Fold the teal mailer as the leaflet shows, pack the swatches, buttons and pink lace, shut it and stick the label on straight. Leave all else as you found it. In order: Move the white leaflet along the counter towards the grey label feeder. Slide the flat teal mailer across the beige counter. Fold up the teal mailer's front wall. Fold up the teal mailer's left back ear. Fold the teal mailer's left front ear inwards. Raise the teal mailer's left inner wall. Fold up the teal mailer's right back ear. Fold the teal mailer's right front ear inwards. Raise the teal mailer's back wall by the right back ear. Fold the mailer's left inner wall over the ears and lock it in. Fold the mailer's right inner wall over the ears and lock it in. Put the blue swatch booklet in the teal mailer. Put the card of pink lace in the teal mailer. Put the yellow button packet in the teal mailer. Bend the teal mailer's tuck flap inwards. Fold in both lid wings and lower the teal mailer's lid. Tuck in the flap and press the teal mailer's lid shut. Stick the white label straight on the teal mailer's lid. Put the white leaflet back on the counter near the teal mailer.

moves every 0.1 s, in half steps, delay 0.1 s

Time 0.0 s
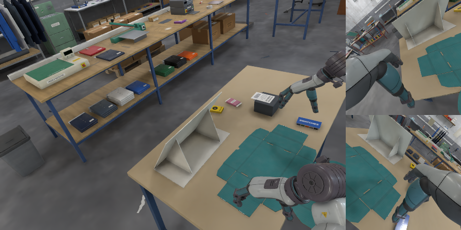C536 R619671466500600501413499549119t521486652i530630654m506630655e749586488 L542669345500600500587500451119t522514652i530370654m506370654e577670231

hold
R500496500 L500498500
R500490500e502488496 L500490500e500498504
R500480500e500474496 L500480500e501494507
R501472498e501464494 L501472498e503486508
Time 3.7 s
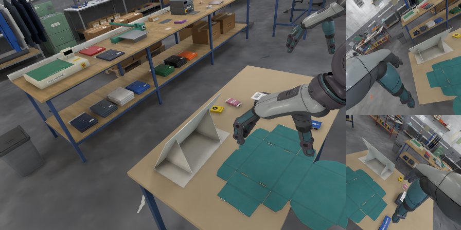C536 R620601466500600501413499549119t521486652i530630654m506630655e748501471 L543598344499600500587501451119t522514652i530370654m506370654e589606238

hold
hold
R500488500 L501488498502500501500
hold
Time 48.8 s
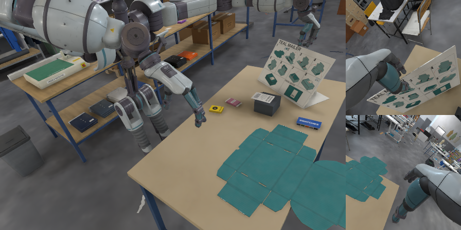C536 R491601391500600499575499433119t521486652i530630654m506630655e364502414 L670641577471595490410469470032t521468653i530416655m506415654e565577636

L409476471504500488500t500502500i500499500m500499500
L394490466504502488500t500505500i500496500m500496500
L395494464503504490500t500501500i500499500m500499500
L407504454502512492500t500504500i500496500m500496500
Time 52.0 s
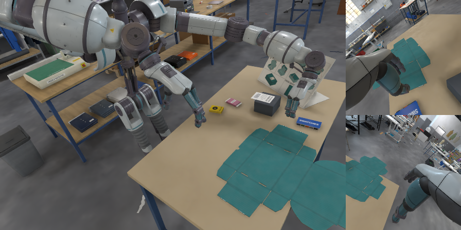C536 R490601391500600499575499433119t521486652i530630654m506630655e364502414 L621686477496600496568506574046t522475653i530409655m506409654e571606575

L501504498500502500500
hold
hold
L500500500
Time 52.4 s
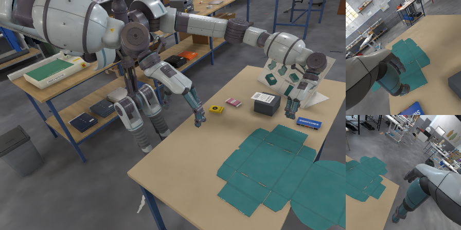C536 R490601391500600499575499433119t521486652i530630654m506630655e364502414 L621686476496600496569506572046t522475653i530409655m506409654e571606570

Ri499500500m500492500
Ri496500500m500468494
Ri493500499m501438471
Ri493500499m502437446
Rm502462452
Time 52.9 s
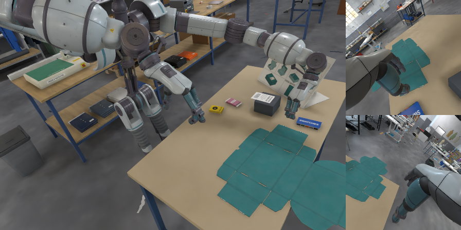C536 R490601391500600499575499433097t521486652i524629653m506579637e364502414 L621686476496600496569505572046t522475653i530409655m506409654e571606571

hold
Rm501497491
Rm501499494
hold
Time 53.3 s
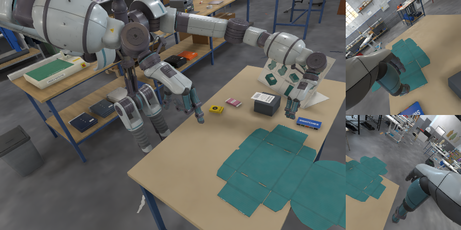C536 R490601391500600499575499433086t521486652i522629653m508555598e364502414 L621686476496600496569506572046t522475653i530409655m506409654e571606571

Rm500500497
hold
R498500499
R496498495
R493496492
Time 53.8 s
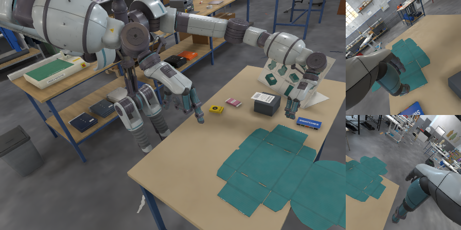C536 R490601391500600499575499433085t521486652i522629653m508555593e363502414 L621686476496600496569506572046t522475653i530409655m506409654e571606571

R489494490
R484494487497498501500
R480492483
R476490481
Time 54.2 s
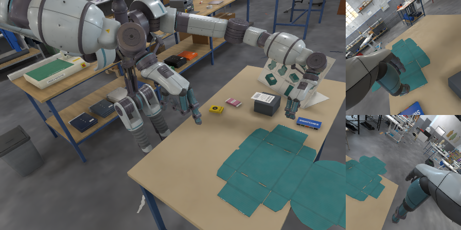C536 R488600389500600498575499434085t521486652i522629653m508555593e361503414 L621686476496600496569506572046t522475653i530409655m506409654e571606571

R473490477500498500500
R470490476497498501500
R466490474497498501500
R464490475499496502500e454528497
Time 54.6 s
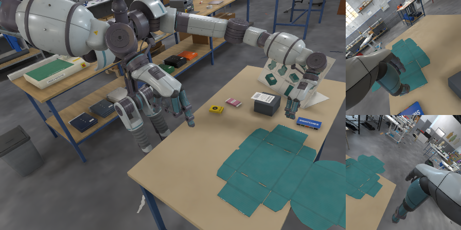C536 R482598384500600497576498435085t521486652i522629653m508555593e353505414 L621686476496600496569506572046t522475653i530409655m506409654e571606571

R460490473499496502500
R456492471500496500500
R456490471500494500500
R454496472499492502500
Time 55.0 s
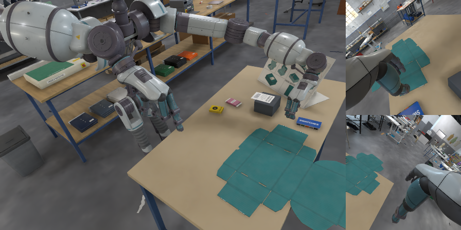C536 R473596378499600496578498437085t521486652i522629653m508555593e343512414 L621686476496600496569506572046t522475653i530409655m506409654e571606571

R455498474500492500500
R454500476498492499500
R453504478500490500500
R456506480500488500500
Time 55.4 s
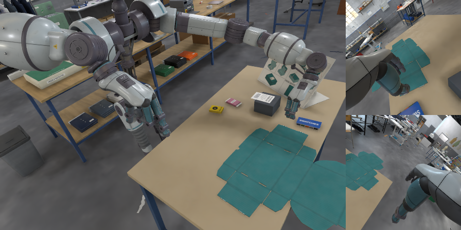C536 R463595372500600496581498442085t521486652i522629653m508555593e331522414 L621686476496600496569506572046t522475653i530409655m506409654e571606571

R460510482501486498500
R461512484502484496500
R463516488502484496500e459568501
R469520491500482496500e468564501
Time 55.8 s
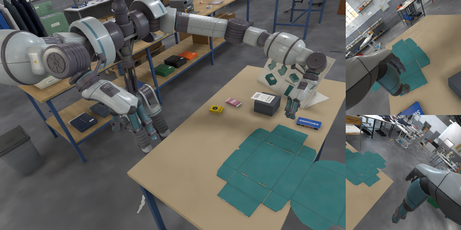C536 R454597368502600496587496451085t521486652i522629653m508555593e320537414 L621686476496600496569506572046t522475653i530409655m506409654e571606571

R477520493498480495500
R483526494499480493500
R490528493500480491500e485588494
R498530490499480488500e490586497
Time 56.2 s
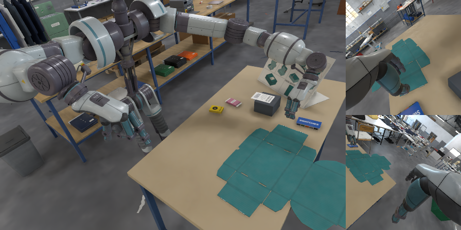C536 R448602366507600496593492464085t521486652i522629653m508555593e312555414 L621686476496600496569506572046t522475653i530409655m506409654e571606571

R506530488496480487500e496588495
R515536488496480487500e503592495
R523542485497484485500e514594491 Le501500503
R535546480495486484500e523600490
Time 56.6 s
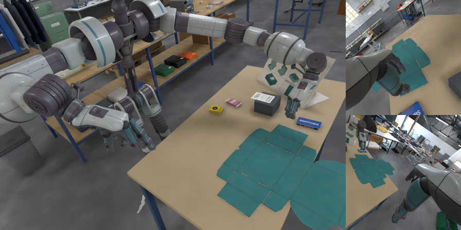C536 R450609364517598496596482479085t521486652i522629653m508555593e311574413 L621686476496600496569505572046t522475653i530409655m506409654e571606571

R547546479496486482500e533594488
R551570484500488487500e544596484
R559572485501492489500e551584484
R568570490500492491500e557578485
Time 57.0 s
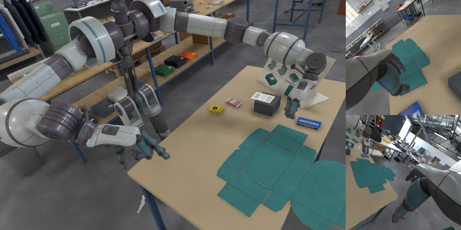C536 R461623359530595497595470490085t521486652i522629653m508555593e322600409 L620687476496600497569505572046t522475653i530409655m506409654e571606571

R572574499501490494500e565576486
R579584509501490498500e573572486
R585582514503488499500e577564486
R589582523502486501500e582558486
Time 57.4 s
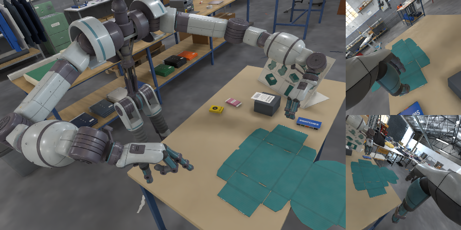C536 R475637359533594500594467496085t521486652i522629653m508555593e333612407 L621686476496600496569506572046t522475653i530409655m506409654e571606570

R594578532501486503500e586550486
R599570540501486503500e590542488
R601562545498484504500e593536489
R600558551495482504500e594530492
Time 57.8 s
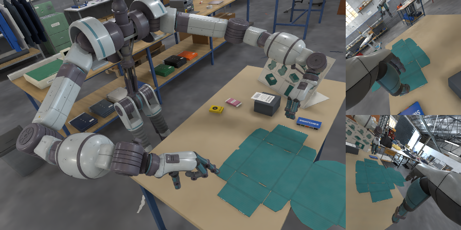C536 R496655366531595506595468506085t521486652i522629653m508555593e353624403 L621686476496600496569505572046t522475653i530409655m506409654e571606571

R598552555495482504500e594524492
R595542556495480504500e593516494
R591538558493478505500e592510496
R589530559491478504500e590504499
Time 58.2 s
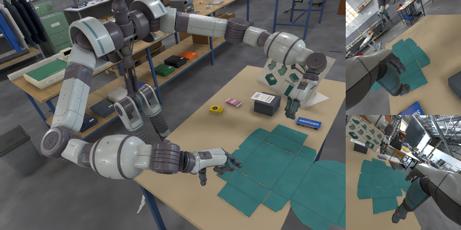C536 R518667378527596508594472521085t521486652i522629653m508555593e374629402 L621686476496600496569505572046t522475653i530409655m506409654e571606571

R584526559491480504500e588500500
R578522558491480504500e584496503
R572520557488480505500e581494504
R566512554488480505500e579488504
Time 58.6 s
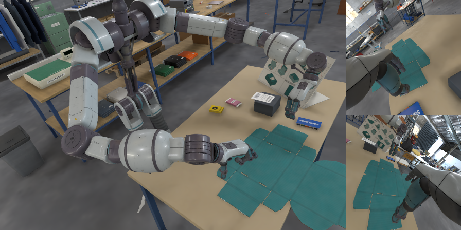C536 R536673391521598506590478538085t521486652i522629653m508555593e394630402 L621686476496600496569505572046t522475653i530409655m506409654e571606571

R561510552488480505500e573486506
R557508547488480505500e569486506
R550506543489482503500e563484508
R545504539489484503500e559484508
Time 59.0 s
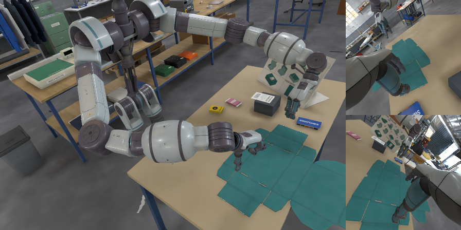C536 R550676402517599500583486553085t521486652i522629653m508555593e411627403 L621686476496600496569506572046t522475653i530409655m506409654e571606571

R543498535489484503500e554482508
R535504536491486504500e549484509
R532502530492488503500e543484509
R528496524492488503500e538482508
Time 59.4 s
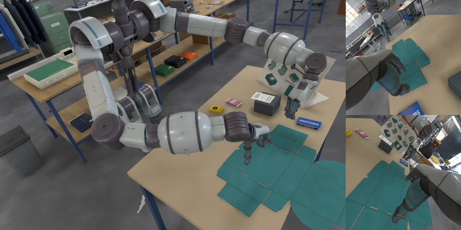C536 R559677410514599494577493564085t521486652i522629653m508555593e423623405 L621687476496600496569505572046t522475653i530409655m506409654e571606570

R522500523494490504500e534488508
R518502518494492504500e527490505
R518498514495494502500e521490504
R513496509496496500500e516492504
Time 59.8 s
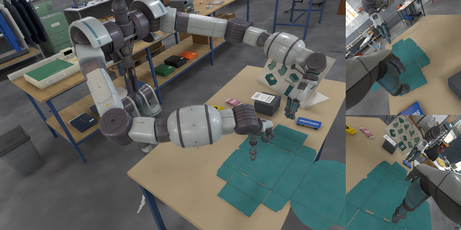C536 R564677415512599490572498570085t521486652i522629653m508555593e430620406 L621687476496600496569505572046t522475653i530409655m506409654e571606571

R507498508497496501500
hold
R502500501
hold
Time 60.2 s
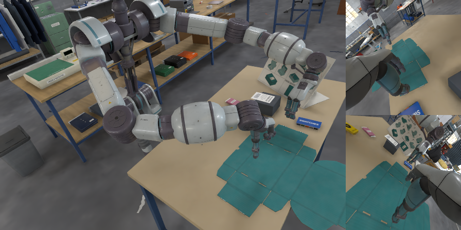C536 R566676416512599488570500572085t521486652i522629653m508555593e433619407 L621686476496600496569506572046t522475653i530409655m506409654e571606571

hold
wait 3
Lt500501501i500497501m500502500
Lt499510502i498487502m501514493
Lt500521502i495474501m501530472
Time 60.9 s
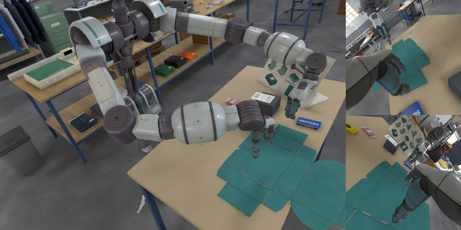C536 R566676416512599488570500572085t521486652i522629653m508555593e433619407 L621686476496600496569506572047t522476654i530407655m506410654e571606571

Lt500531499i493472499m502533450
Lt501525498i494476496m504521453
Lt500519496i496487496m502507473
Lm500502491
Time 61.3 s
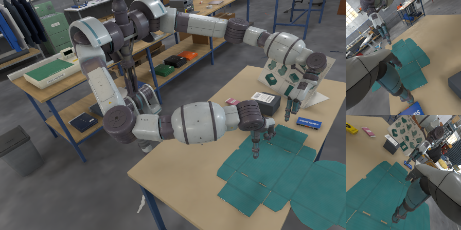C536 R566676416512599488570500572085t521486652i522629653m508555593e433619407 L621686476496600496569506572077t522508654i522375654m509446601e571606571

Lm500499494
Li500499500
hold
hold
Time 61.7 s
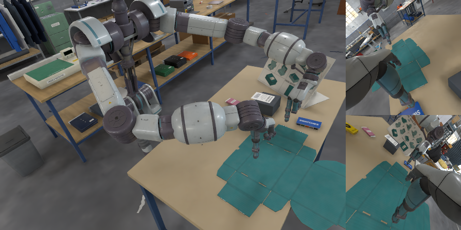C536 R566676416512599488570500572085t521486652i522629653m508555593e433619407 L621686476496600496569506572086t521514651i521370653m509445593e571606571

hold
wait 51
R500526500t500503501i500496502 L499522497t500491502i500510502
R503554499i500490503 L498546495t500487502i500513502
R504584497500502500500t500513503i500480504m500500497 L497572492t500485501i500514501
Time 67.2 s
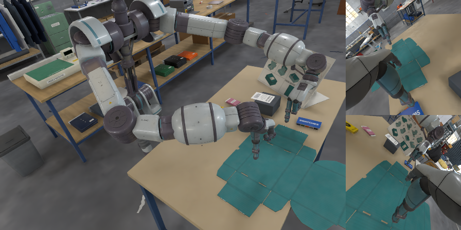C536 R566680416512599488570500572083t521488652i522628653m508555593e433620408 L621689476496600496569506572079t521510653i521377654m509445593e570607570

R507592495t500501500i500502499m500500499e505534521 L500578487t500487500i500511500
R505588498498502499500t500502500i500508498m500500501 L501566489t500489500i500510500
R504574497t500502499i500509497 L498546495t500490500i500510498
R501554498499502497500t500508500i500499499m500500501 L498520499t500491496i500510492
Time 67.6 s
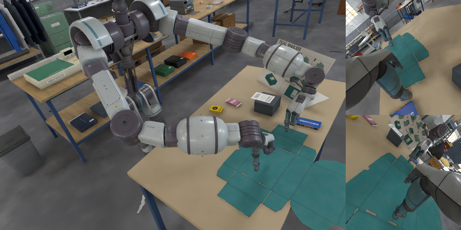C536 R567699415512599488571500571074t522493653i522619656m508554593e435628412 L621705474495600496569506572054t521493653i521392654m509445593e566615560

R499538502t500510500i500494499 Lt501490489i501510487
R500530500t500505500i500497498 Lt502490484i503509484
R500530500t500504500 Lt502493486i502503492
R500530500t500507500i500502500m500500499 Lt501495490i501503494
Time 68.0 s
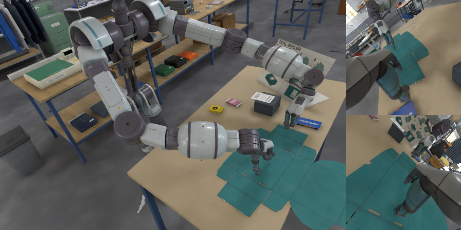C536 R568707415513598488571500570060t522502653i522612655m508554593e436632416 L620706474496600496569506572033t523479640i524407639m509445593e565616558

R500524500t500517500i500490501m500499496 L501502498t500496495i500502497
R502512501t500499500i500501500m500499500
R499508502t500505500i500495499m500500499 L500500500t501499499
Ri500496499m500500496 Lt501500500
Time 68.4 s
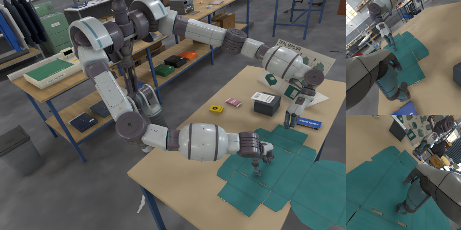C536 R568711415513598487571500570052t521509654i522609656m508554592e437634417 L620706474496600496569506572027t524474633i525409635m509445593e565616558

Rt501495500i499502499m500501501
Rt502494500
Rt502493500i500506500
Rt502493500i500502500
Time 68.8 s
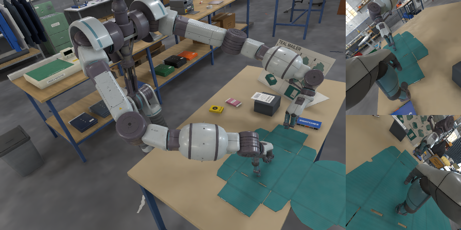C536 R568711416512598487571500570055t520508653i521611654m508554592e437634418 L620706474496600496569506572027t525474633i525409635m509445593e565616558

L502498496
Rt503494499i500499500
hold
hold
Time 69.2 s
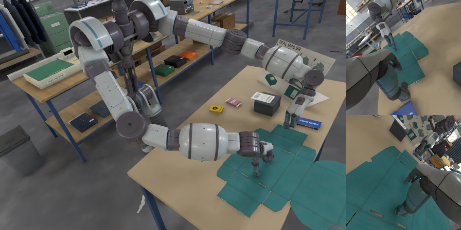C536 R568711416512598487571500570060t521503653i521613655m508555593e437634418 L620706474496600496569506572027t525474633i525409635m509445593e565616557

hold
R500500496t503498500i501498500 L503494499
R500498496t503499500e497502485 L503492499e519496525
Rt502500501e492512471 Le532504543
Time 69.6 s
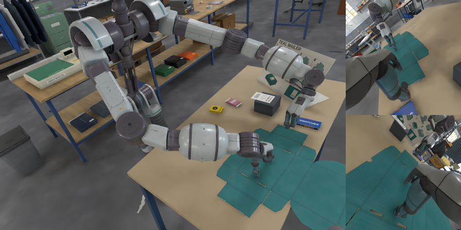C536 R568711415513598487571500570062t523501653i522612654m508555593e437634418 L621705473496600496569505572027t525474633i525409635m509445593e565616558

Rt499503501e490526468 L500502500500500500500e535516550
R500500500t499504501i500501500e490530468 L503496499e534518547
R500502500t499505500e490530470 L504494497e529518540
R500506500t499505500e494528477 L501500498e521518529
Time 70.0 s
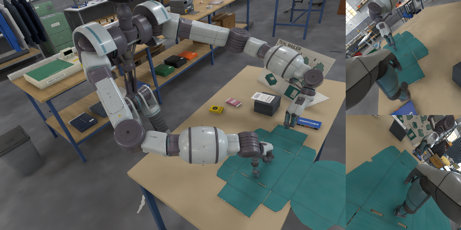C536 R568711415512598487571500570062t522500653i521611654m508555593e435638411 L621706474497600497569505572027t525475633i525409635m509445593e572619567

R501508498t500506500e497522485 L501502498e515514519
Rt500506501e500512496
R501506498t501507501
Ri501500501
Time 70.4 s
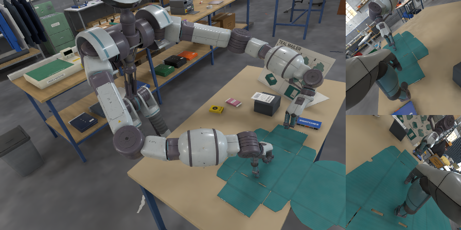C536 R567711415513598487571500570060t521503653i521612654m508555593e434642407 L621706473497600496569505572027t525475633i525409635m509445593e575621571

Rt500506501
Rt500506500
R501508503
R501516503502500501500 L501516503
